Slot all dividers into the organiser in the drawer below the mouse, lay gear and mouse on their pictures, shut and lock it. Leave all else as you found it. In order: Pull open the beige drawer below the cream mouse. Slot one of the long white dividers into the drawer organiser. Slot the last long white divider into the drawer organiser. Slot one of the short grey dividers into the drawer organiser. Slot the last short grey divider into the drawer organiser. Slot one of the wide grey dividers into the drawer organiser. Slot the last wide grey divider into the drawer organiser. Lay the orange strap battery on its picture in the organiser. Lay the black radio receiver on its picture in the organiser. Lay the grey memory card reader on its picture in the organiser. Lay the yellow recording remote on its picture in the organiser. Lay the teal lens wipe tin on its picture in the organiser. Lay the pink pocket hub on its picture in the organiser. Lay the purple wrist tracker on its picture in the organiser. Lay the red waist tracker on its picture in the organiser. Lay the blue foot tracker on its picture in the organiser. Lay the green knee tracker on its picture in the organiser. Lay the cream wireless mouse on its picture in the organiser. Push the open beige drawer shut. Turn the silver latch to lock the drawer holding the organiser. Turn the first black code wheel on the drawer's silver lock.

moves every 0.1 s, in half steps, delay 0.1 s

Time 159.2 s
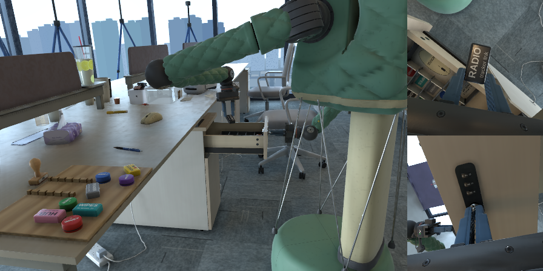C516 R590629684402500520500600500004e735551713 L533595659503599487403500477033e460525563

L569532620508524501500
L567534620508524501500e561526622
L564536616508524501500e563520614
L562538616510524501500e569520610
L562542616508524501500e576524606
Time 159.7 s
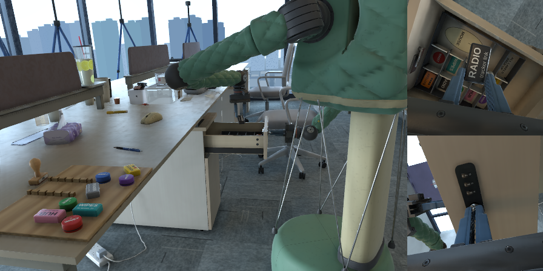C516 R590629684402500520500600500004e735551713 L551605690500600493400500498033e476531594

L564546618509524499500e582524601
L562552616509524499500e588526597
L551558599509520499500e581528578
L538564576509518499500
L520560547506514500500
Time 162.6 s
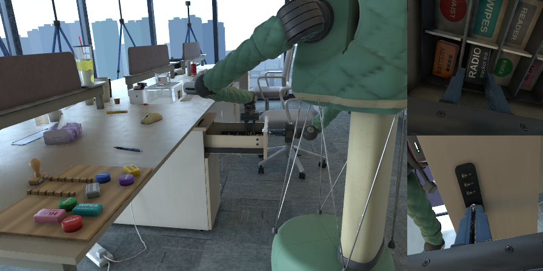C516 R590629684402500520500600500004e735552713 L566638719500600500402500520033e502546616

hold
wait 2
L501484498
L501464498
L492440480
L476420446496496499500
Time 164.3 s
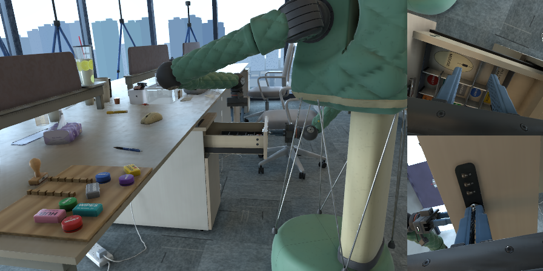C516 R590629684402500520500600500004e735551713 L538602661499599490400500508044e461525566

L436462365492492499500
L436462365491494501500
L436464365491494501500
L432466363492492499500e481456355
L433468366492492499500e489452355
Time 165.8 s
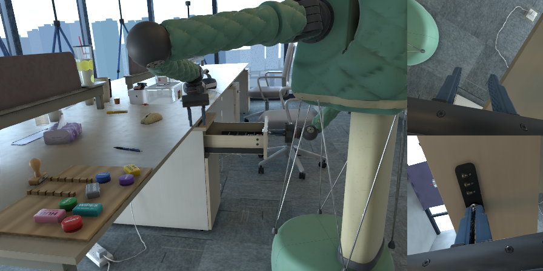C516 R590629684402500520500600500004e735551713 L489581562504596472401501489044e469494458

L431480367492492499500
L432482370492494499500
L432484370492494499500
L429486371494494500500
Re497502501 L428488368494492500500e574482436
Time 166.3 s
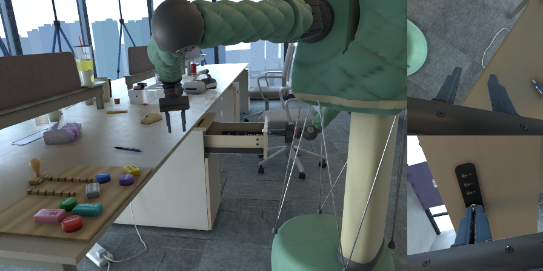C516 R590629684402500520500600500004e735551713 L470576528507594466402501483044e491486430

L429490371492492499500e564488448
L429490373492494499500e554494459
L429492373492494499500
L427494372494492500500
L428496375492492499500
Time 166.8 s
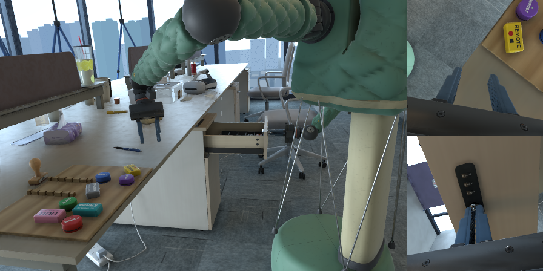C516 R590629684402500520500600500004e735551713 L450575491511591461403501475044e511481414

L424498373492494499500e519496487
L426502376492494499500e511504493
L422504373494494500500
L429506385494494500500
L440508402494494500500
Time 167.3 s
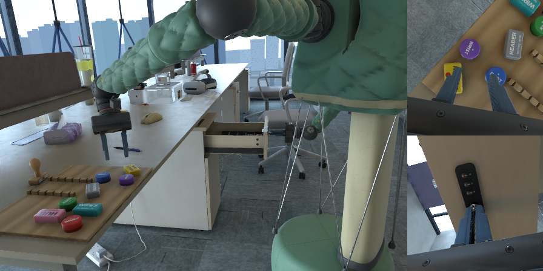C516 R590629684402500520500600500004e734551713 L430576458515589457405501469044e515480412

L455508428494496500500
L469506454
L482502477497500501500
L494498492
L500498500499500502500
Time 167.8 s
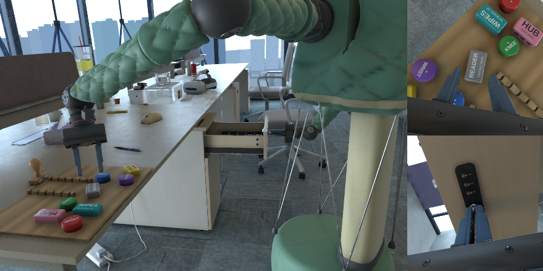C516 R590629684402500520500600500004e735551713 L421578444517587454406501466044e513479413

hold
hold
hold
hold
L503496503
L505496504
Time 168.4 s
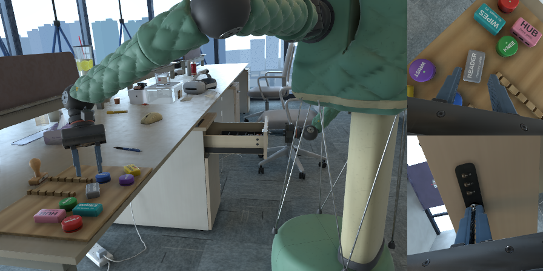C516 R590629684402500520500600500004e735551713 L420578444517587454406500466044e513479413

hold
hold
hold
L503516499e490512505
L503534499
L501540498
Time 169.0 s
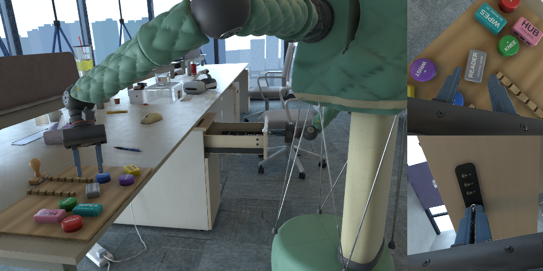C516 R590629684402500520500600500004e735551713 L421581444517587454406500466044e512481414

L503536499
L503518499
hold
L502496501
hold
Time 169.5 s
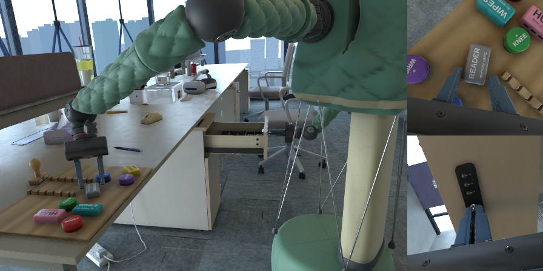C516 R590629684402500520500600500004e735551713 L421587444517587454406500466044e510481415

L502496501500498500460
L503496499500498500460
L502496501500500500460
hold
L502494501
L503476499
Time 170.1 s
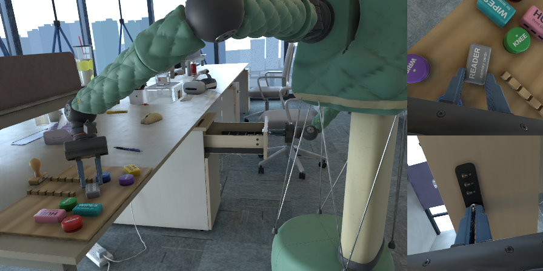C516 R590629684402500520500600500004e735551713 L420587444517587454406500466033e510481415

L507452504
L524430529501502503500
L543424561503504503500
L561440590506506502500e524502485
L571464608506508500500
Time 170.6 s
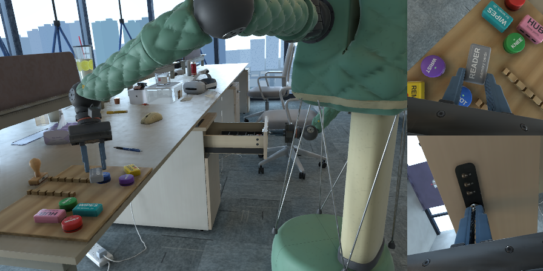C516 R590629684402500520500600500004e734551713 L426574452514588455405499468033e516479411

L576482620506508500500
L577492623506508500500
L577500623508506501500e480510510
L578502625508506501500e471514518
L574504624508506501500e460514525
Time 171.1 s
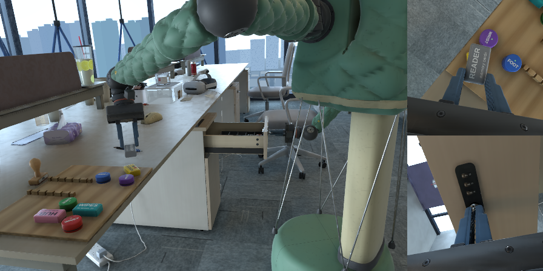C516 R590629684402500520500600500004e734551713 L443571479511591459403500474033e515480412

L573506623508508501500
L573510628508508501500
L574512626506508500500
L571512623506506500500
L571512627508508501500
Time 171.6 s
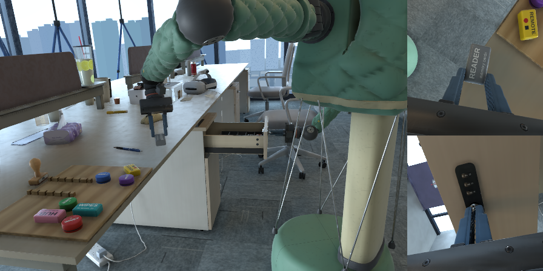C516 R590629684402500520500600500004e735551713 L461573511507593464402500480033e503483420

L567514626508508501500
L567516626508508501500
L567516626508506501500e410528599
L566516625508506501500e411524609
L566516625508508501500
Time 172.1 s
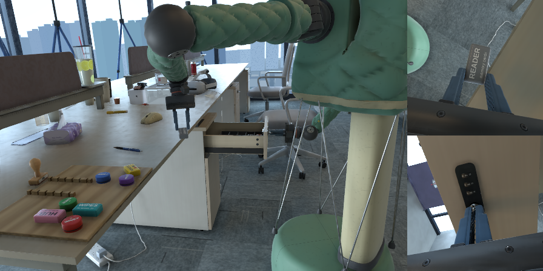C516 R590629684402500520500600500004e735551713 L480578547504595470401500488033e478490445

L567518628508508501500
L565518627508508501500
L563520627506508500500
L563522627506508500500e438540648
L563522627508506501500e449538654
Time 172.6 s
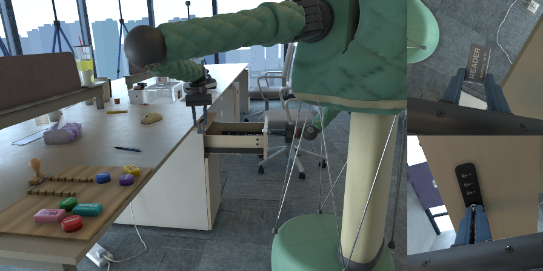C516 R590629684402500520500600500004e735551713 L495583576502597475400500494033e462498472

L561522626508506501500e459538653
L561524626508508501500e471546650
L559524625508508501500e481546650
L559524625509508499500e490540649
L555524624509508499500
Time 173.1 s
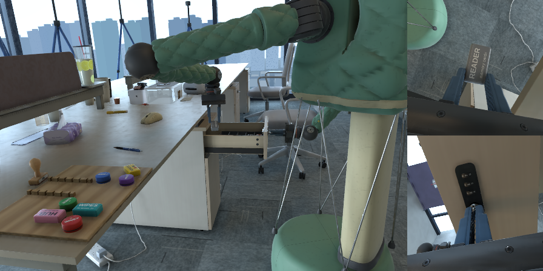C516 R590629684402500520500600500004e735551713 L512590612500598481400500501033e452511519

L557526627509508499500
L557528627508506501500
L554530628508506501500e524538637
L554530628509508499500e530532632
L553532625509508499500e536534624
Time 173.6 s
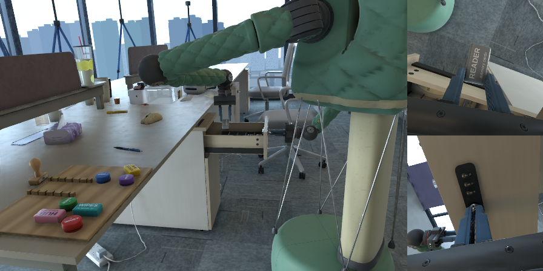C516 R590629684402500520500600500004e735551713 L526598645499599487400500508033e457520554

L552534623509508499500e544536620
L550536627508508501500e549536618
L547538623508508501500e554534611
L547542623509508499500e561536607
L545548623509508499500e566538600
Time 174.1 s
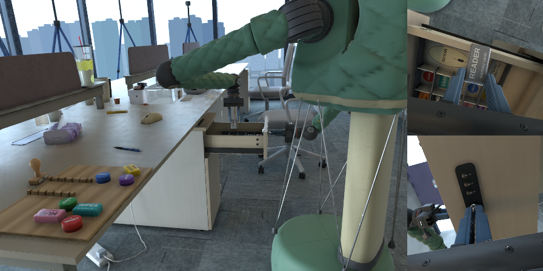C516 R590629684402500520500600500004e735551713 L540608678499600493401500515033e470529584

L541554617509508499500e569538595
L533562596508506501500e563538576
L520562566508504501500e551538549
L508552532e534532524
L499536508e518522508
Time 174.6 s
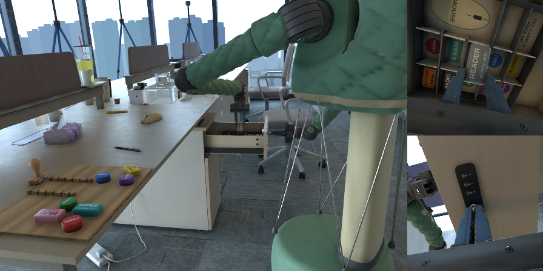C516 R590629684402500520500600500004e735551713 L549623703500600499402500520033e483538600

L497518497
L497506497
hold
hold
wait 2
L497496495
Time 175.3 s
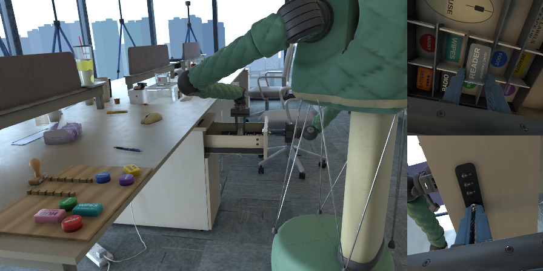C516 R590629684402500520500600500004e735551713 L549627703500600500402500520033e484539600

L496496494
hold
hold
hold
L503512497
L503528497500502500500
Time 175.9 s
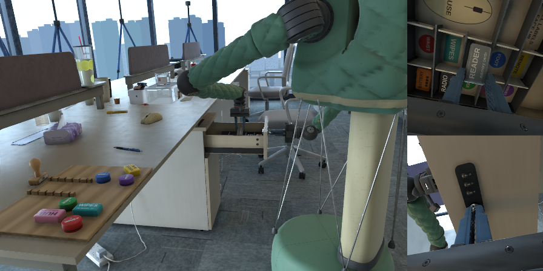C516 R590629684402500520500600500004e735551713 L549628703500600500402500520033e484540600

L503540497
L501538498
L501532496
L499524497
L501512498
